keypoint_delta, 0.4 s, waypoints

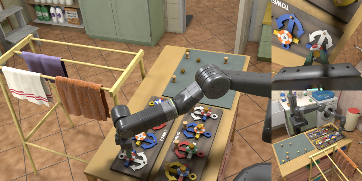R -151 1040 836, 0 100 0, 10 0 -100, 24. Base. Camera 1109, -7 64 77, 99 12 0

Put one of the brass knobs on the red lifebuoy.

R501502498513500494483500506 B500499500
